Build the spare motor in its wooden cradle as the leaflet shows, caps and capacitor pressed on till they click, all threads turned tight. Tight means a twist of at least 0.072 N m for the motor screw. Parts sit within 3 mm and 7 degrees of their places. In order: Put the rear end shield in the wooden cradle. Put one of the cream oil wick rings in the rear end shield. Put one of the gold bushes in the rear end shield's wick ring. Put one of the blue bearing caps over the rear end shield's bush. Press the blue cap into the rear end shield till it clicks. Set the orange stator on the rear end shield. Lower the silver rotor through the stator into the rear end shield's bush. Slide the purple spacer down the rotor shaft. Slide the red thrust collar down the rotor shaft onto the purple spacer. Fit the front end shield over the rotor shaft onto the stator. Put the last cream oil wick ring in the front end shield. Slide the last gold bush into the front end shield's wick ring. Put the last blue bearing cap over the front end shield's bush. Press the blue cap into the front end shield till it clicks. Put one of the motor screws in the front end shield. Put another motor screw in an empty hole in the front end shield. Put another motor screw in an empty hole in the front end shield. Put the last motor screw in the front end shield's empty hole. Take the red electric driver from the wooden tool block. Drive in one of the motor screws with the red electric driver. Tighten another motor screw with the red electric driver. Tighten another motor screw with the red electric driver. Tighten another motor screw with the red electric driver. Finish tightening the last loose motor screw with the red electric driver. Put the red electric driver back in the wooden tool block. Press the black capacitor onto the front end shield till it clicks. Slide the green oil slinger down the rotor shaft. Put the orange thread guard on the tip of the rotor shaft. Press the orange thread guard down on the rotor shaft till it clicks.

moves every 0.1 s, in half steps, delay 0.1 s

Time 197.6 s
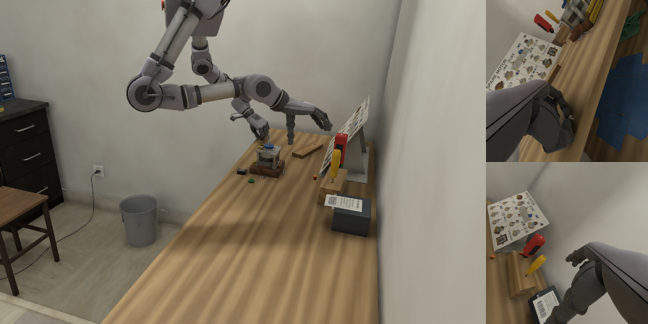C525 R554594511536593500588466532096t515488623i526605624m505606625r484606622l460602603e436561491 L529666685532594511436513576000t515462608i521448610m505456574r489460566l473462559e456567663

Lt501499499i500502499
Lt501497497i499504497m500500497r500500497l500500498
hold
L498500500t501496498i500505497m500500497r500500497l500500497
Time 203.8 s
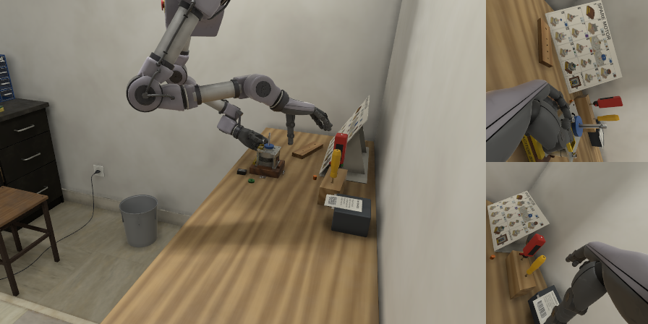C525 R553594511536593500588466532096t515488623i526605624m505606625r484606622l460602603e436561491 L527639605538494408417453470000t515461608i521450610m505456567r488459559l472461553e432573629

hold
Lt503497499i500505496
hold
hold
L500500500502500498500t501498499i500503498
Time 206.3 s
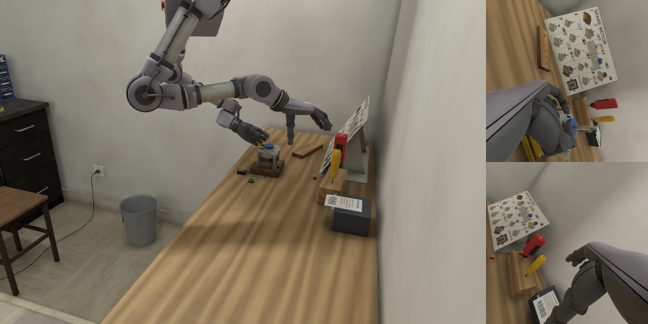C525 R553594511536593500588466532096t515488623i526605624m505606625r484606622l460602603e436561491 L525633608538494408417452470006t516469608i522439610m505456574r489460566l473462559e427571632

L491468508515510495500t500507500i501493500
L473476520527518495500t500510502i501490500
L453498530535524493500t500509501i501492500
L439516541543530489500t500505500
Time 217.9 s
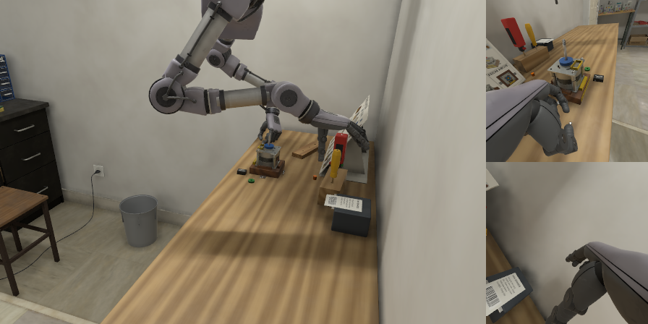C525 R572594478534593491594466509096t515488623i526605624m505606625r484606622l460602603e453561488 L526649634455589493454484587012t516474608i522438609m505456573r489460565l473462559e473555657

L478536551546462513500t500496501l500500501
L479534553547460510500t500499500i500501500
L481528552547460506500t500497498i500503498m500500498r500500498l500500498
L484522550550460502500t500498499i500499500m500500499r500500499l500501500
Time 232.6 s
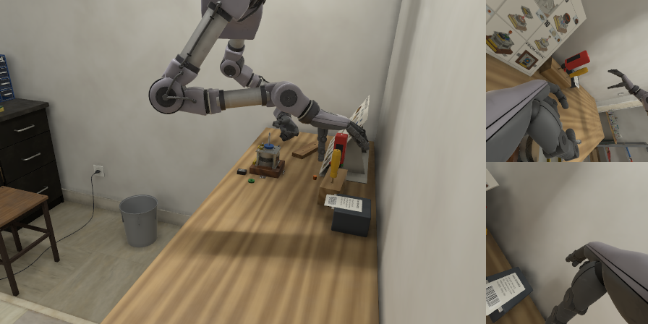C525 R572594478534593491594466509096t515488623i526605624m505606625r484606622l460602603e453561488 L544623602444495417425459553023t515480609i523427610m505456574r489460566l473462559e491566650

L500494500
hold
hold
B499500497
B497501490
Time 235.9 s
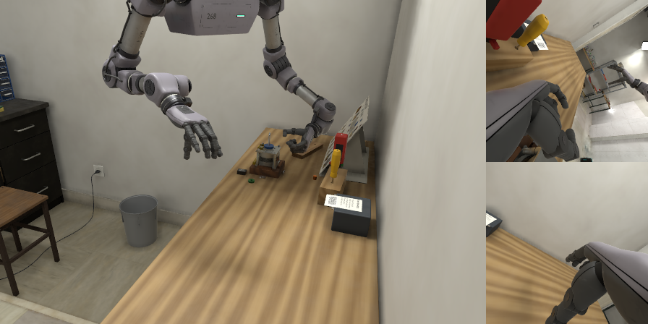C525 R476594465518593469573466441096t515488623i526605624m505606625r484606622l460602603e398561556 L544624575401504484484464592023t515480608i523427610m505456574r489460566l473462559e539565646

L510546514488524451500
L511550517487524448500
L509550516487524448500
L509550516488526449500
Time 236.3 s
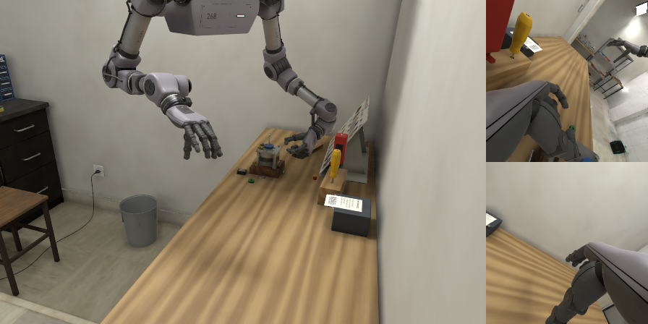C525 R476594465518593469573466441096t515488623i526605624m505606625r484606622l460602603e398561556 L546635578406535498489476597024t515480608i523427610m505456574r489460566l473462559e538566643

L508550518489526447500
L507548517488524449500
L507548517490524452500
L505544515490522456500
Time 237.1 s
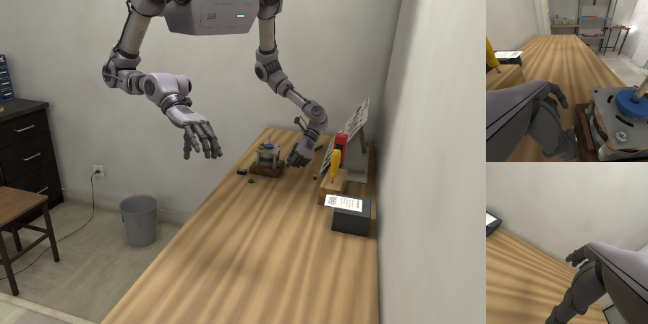C525 R476594465518593469573466441096t515488623i526605624m505606625r484606622l460602603e398561556 L551656585450585512511492599024t515480608i523427610m505456574r489460566l473462559e527568643

L501514503497508486500
L501508503498504493500
hold
hold
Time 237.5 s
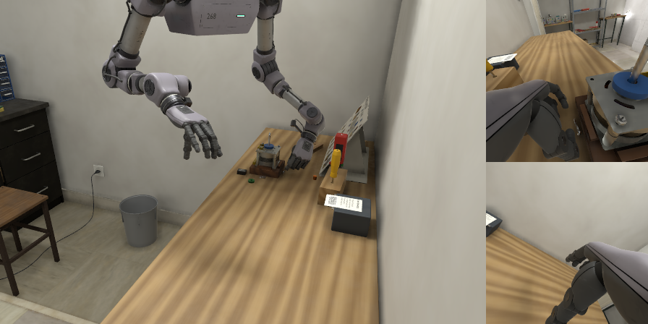C525 R476594465518593469573466441096t515488623i526605624m505606625r484606622l460602603e398561556 L552658586458590513515493599024t515480608i523427610m505456574r489460566l473462559e526568643

hold
L497510503498494499500t500498500i500501500
L494520506498488499500t501494499i500505499m500500499r500500498l500500499
L488526509498488499500t500498500i500501500m500500501r500500499l500500501
L489526507500492500500t500501500r500500501l500500501
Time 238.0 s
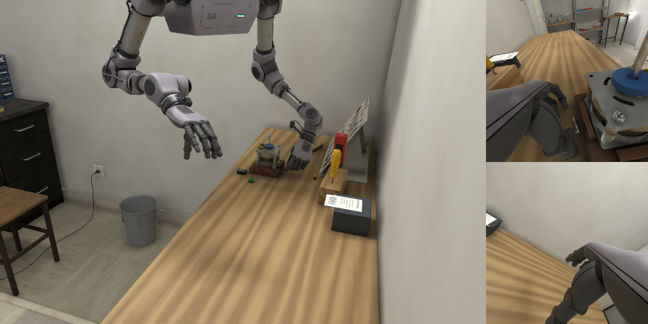C525 R476594465518593469573466441096t515488623i526605624m505606625r484606622l460602603e398561556 L551660586458590511511494599021t515478608i523428609m505456574r489460566l473462559e525568643

L490522503500496500500m500500501r500500501
L491518501
L494514500
L496510501
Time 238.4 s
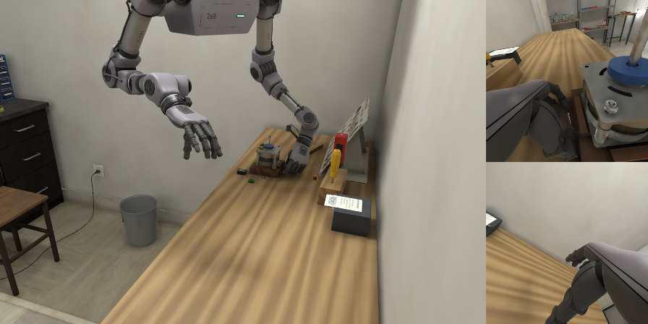C525 R476594465518593469573466441096t515488623i526605624m505606625r484606622l460602603e398561556 L549665587457590509508494600022t515479608i523428609m505456575r489460566l473462560e524569642

L498506499
hold
hold
hold
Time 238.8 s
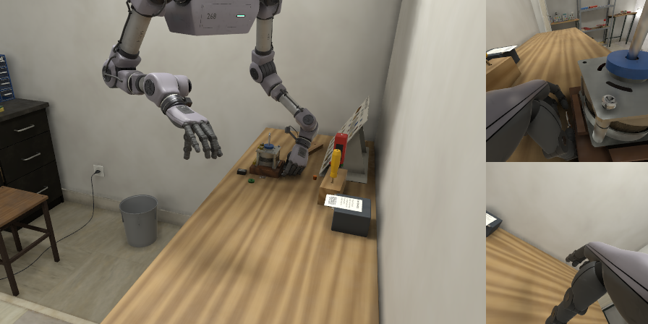C525 R476594465518593469573466441096t515488623i526605624m505606625r484606622l460602603e398561556 L548666587457590509508494600022t515479608i523428609m505456575r489460566l473462560e524569641

L500500500500502500500t500496500i500503500
L498500499t500495500i499505500
L498500499500502500500
Li499505500
Lt500503500i500501500l500500499
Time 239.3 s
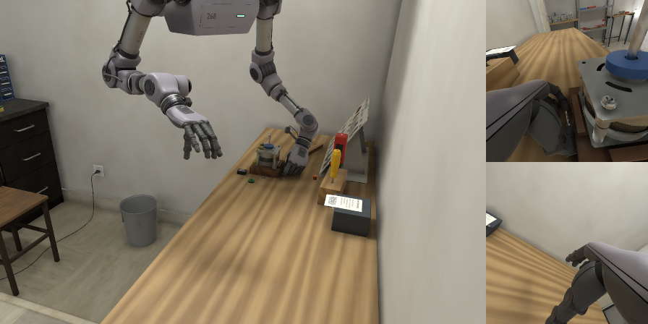C525 R476594465518593469573466441096t515488623i526605624m505606625r484606622l460602603e398561556 L548666587457590509509494599016t515475608i523432610m505456575r489460566l473462560e524569641

Lt501500500i500502499m500500498r500500498l500500498
Lt501499499m500500497r500500497l500500497
Lt501497499i500503499m500500497r500500497
Lt500498500m500500497r500500497l500500498
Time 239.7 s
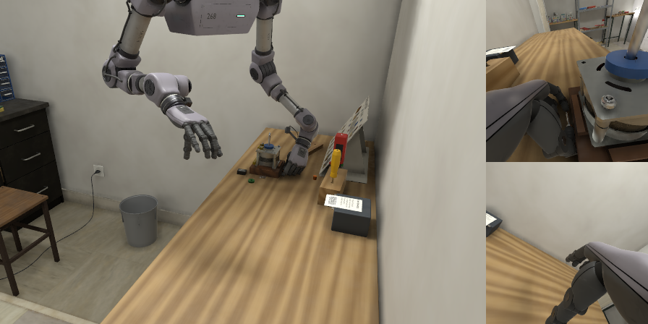C525 R476594465518593469573466441096t515488623i526605624m505606625r484606622l460602603e398561556 L548666587457590509509494599016t516476608i523434609m505456572r489460564l473462558e524569641

Lm500500497l500500498
Lm500500497r500499498l500499498
hold
hold
L504498499
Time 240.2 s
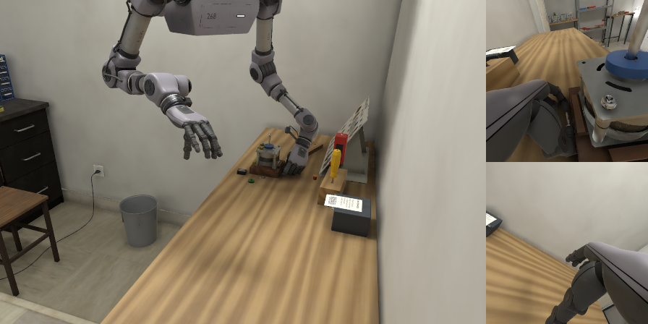C525 R476594465518593469573466441096t515488623i526605624m505606625r484606622l460602603e398561556 L548666587457590509509494599016t516476608i523434609m505456568r488459561l473462555e524569641

L510496497
L516494497500496500500
L518496498500490500500
L519498500500482500500
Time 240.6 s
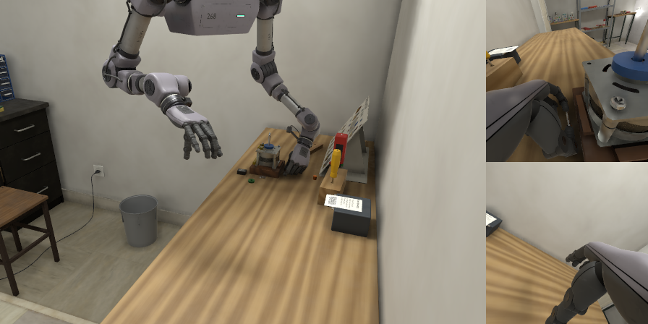C525 R476594465518593469573466441096t515488623i526605624m505606625r484606622l460602603e398561556 L551665587457590508506494600016t516476609i523434609m505456568r488459561l473461555e525569641

L522500504500478500500
L524500504500476500500
L524500504500474500500
L523500502498474499500
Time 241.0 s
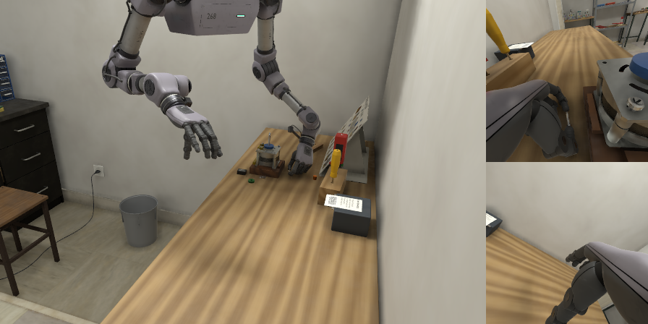C525 R476594465518593469573466441096t515488623i526605624m505606625r484606622l460602603e398561556 L555665587456590501489494599016t516476609i523434609m505456568r488459561l473461555e527567644

L520500503498476499500
L518500502500480500500
L515500501500482500500
L513502500500486500500
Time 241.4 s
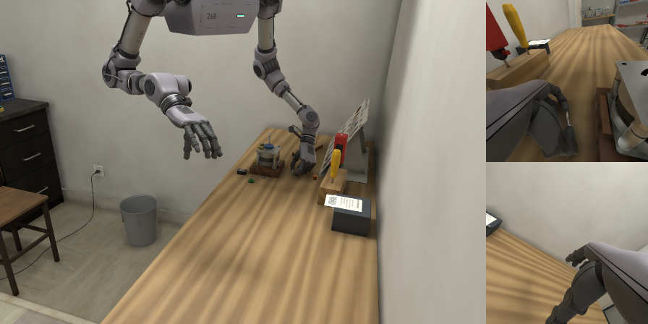C525 R476594465518593469573466441096t515488623i526605624m505606625r484606622l460602603e398561556 L559665587456590495476494597016t516476609i523434609m505456568r488459561l473461555e527566646

L512502502500490500500
L510504501500494500500
L506504500
hold
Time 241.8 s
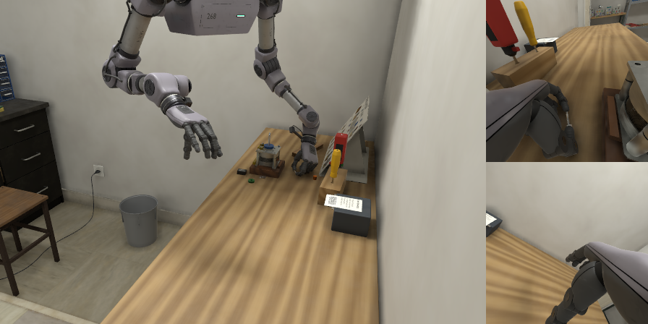C525 R476594465518593469573466441096t515488623i526605624m505606625r484606622l460602603e398561556 L561666587457590492470494595016t516476609i523434609m505456568r488459561l473461555e528566647

L500502500
hold
L500500500
hold
Lt500499500i500501500
L500500500500502500500t500501500i500499500
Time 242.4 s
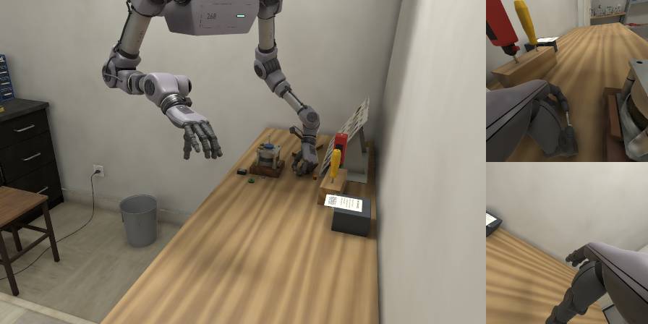C525 R476594465518593469573466441096t515488623i526605624m505606625r484606622l460602603e398561556 L561666587457590492470494595016t516476609i523434610m505456568r488459561l473461555e528566646

hold
Lt500501500i500499500
Lt500502500i500498500
Lt500504500i500495500m500500503r500501502l500501502
Li500495500m500500504r500501503l500501503
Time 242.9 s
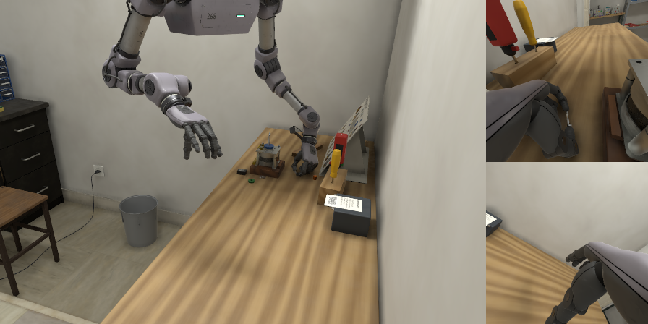C525 R476594465518593469573466441096t515488623i526605624m505606625r484606622l460602603e398561556 L561666587457590492471494595018t515477609i523432610m505456568r488459561l473461555e528566646

Lm500500504r500501504l500501503
Lm500500503r500500503l500500502
Li500499500r500500502l500500502
L500498500t500497500i500502500
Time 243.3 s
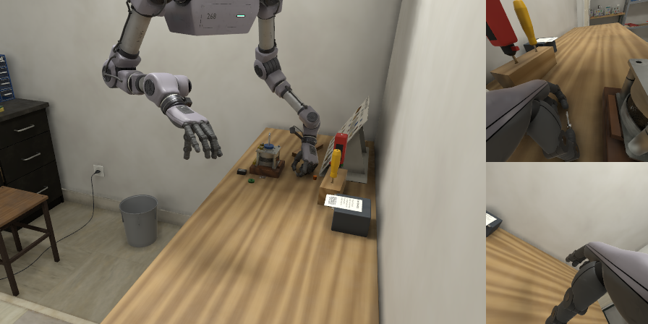C525 R476594465518593469573466441096t515488623i526605624m505606625r484606622l460602603e398561556 L561666587457590492470494595024t515480609i523428610m505456573r489460565l473462558e528566646

L499486502499504497500t500494500i499505500m500500501r500500501
L501474504496508494500t500491500i499509500
L501476504492520487500t500491500i499505500
L499484502488532481500i499505500
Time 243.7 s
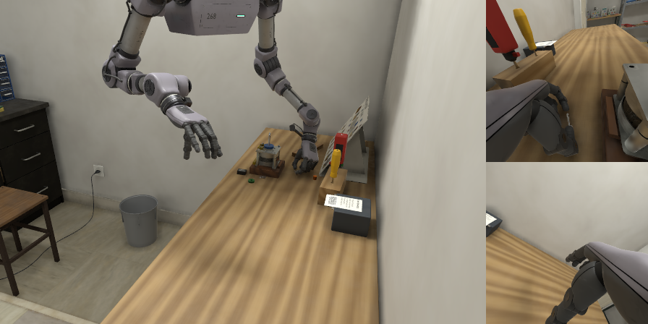C525 R476594465518593469573466441096t515488623i526605624m505606625r484606622l460602603e398561556 L561663588459591492474497597013t515474609i523434610m505456574r489460566l473462560e528565649

L497488501483544475500t500505499i500501499
L497488503480548472500t500504499i499504499m500500497r500500498l500500498
L498488506481550470500t500503500i500502500m500501500r500501500l500499500
L497490503479550469500t500498501m500500501r500500501l500500501
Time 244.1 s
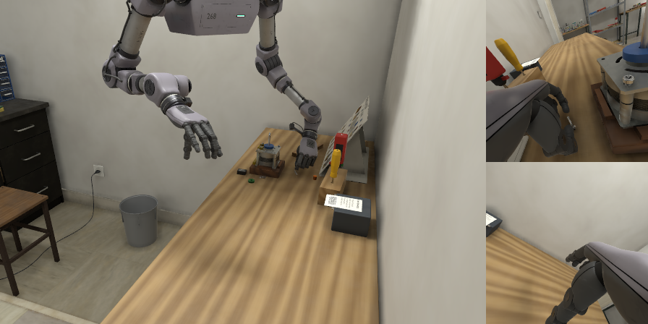C525 R476594465518593469573466441096t515488623i526605624m505606625r484606622l460602603e398561556 L561661588474596491505510599012t515474608i522438609m505456573r489460565l473462559e529563651

L499490504481550470500t500496500r500500501l500500501
L498490506481552470500t500499500i500501500
L497490508481550470500t501497499i500504499m500500498r500499498l500500498
L498492506480548472500t500498500i500500501m500500499r500499500l500501500
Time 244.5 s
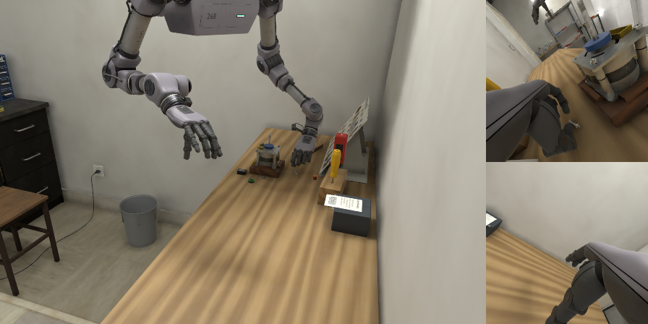C525 R476594465518593469573466441096t515488623i526605624m505606625r484606622l460602603e398561556 L562658589494598483547518586008t516471608i522440609m505456574r489460566l473462559e531562653

L498492506482546474500i500501500r500500499l500501500
L501492504483542475500i500498500m500500501r500501501l500500501
L500494506487534478500t500499500
L498496506489528483500
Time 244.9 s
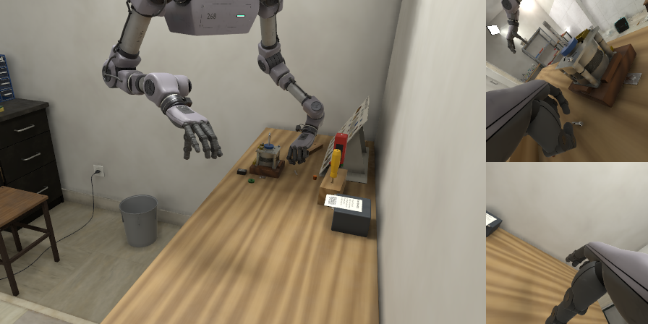C525 R476594465518593469573466441096t515488623i526605624m505606625r484606622l460602603e398561556 L562657590503596473571517568006t516469608i522439609m505456574r489460566l473463559e532561654

L499496504492522487500
L502496501493516489500
L500498500496510494500
L500500500
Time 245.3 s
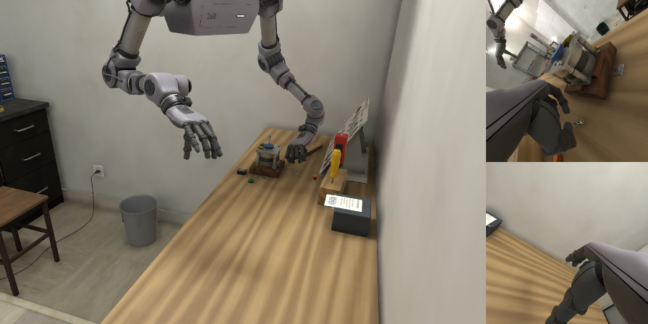C525 R476594465518593469573466441096t515488623i526605624m505606625r484606622l460602603e398561556 L562656590508594466582513556006t516469608i522439609m505456574r489460566l473463560e532560655

hold
hold
L496512499
L495524496502498501500
L494532492
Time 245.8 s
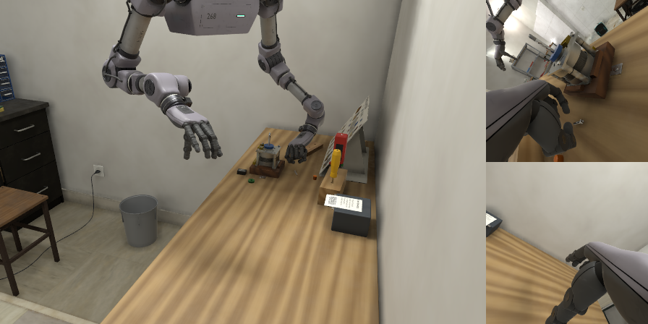C525 R476594465518593469573466441096t515488623i526605624m505606625r484606622l460602603e398561556 L562658590508594466582514555006t516469608i522439609m505456574r489460566l473463560e532562653

L496530492
L499528491
L500522494
L502518494
